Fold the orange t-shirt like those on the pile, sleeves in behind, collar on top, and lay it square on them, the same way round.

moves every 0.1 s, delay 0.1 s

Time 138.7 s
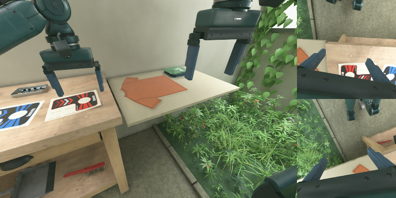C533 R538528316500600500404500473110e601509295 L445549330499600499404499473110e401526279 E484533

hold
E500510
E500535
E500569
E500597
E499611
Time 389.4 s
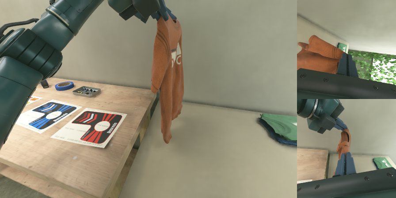C530 R509494332546537581586458470003e555488269 L522494368584551520554418481003e437513314 E512530

hold
hold
hold
hold
hold
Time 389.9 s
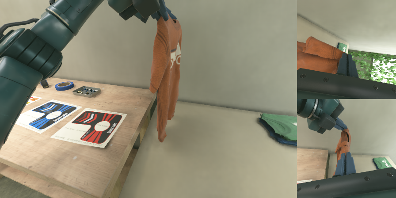C530 R509494332546537581586458470003e555488269 L522494368584551520554418481003e437513314 E512530

hold
hold
hold
hold
hold
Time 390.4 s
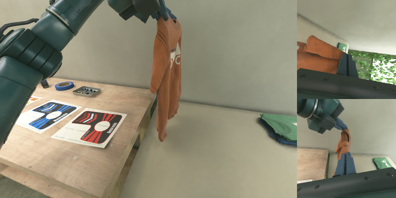C530 R509494332546537581586458470003e555488269 L522494368584551520554418481003e437513314 E512530

hold
hold
hold
hold
hold
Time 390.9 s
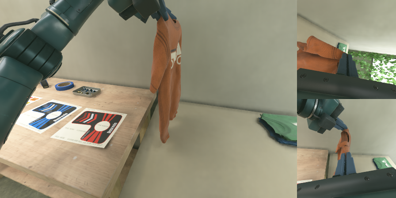C530 R509494332546537581586458470003e555488269 L522494368584551520554418481003e437513314 E512530

hold
hold
hold
hold
hold
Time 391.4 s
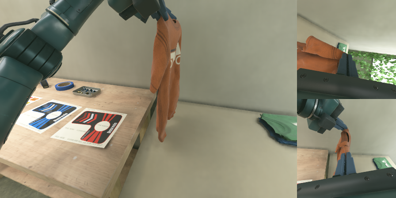C530 R509494332546537581586458470003e555488269 L522494368584551520554418481003e437513314 E512530

hold
hold
hold
hold
hold
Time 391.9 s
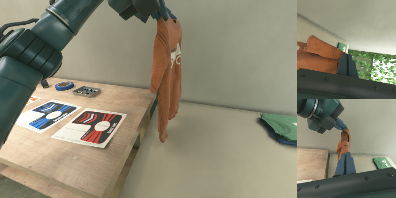C530 R509494332546537581586458470003e555488269 L522494368584551520554418481003e437513314 E512530

hold
hold
hold
hold
hold
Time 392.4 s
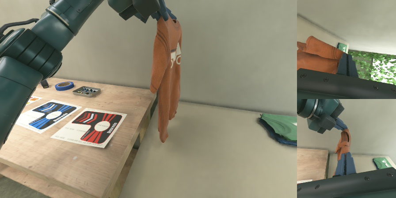C530 R509494332546537581586458470003e555488269 L522494368584551520554418481003e437513314 E512530

hold
hold
hold
hold
hold
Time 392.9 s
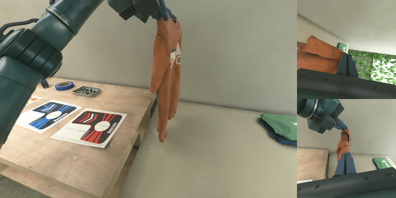C530 R509494332546537581586458470003e555488269 L522494368584551520554418481003e437513314 E512530

hold
hold
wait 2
R501503500 L501503500
R503507499e503497497 L503506499501500501500
R505508499499501500500e504496495 L505507499
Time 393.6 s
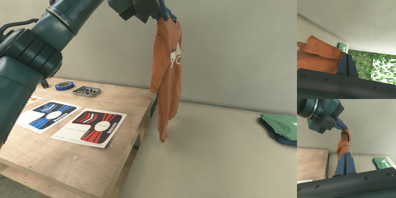C530 R509494332546537581586458470003e555488269 L522495368584551520554418481003e437514314 E512530

R505507498e504496495 L506507499501500501500
R506508499e505496495 L507507499500500502500
R508508499e507496495 L508508499500501502500
R509507499499501500500e507497496 L510507498501501502500
R509507499e506497495 L510508499501500502500
